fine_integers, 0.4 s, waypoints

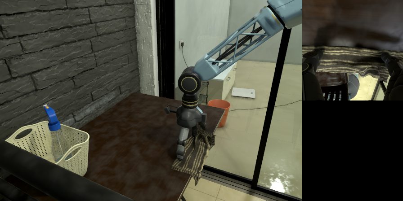R 881 -135 747, 1 0 -100, 2 -100 0, 143, tips 0 -84 176, 30 125 157, 0 82 178, -30 125 157. Camera 632 565 1299, 46 -78 -43, -87 -49 -5
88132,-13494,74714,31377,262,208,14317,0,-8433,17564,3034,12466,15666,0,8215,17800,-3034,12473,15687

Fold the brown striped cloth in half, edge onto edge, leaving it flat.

86655,-13533,74300,31321,283,162,12817,0,-8158,17653,3034,12515,15663,0,7929,17883,-3034,12500,15662
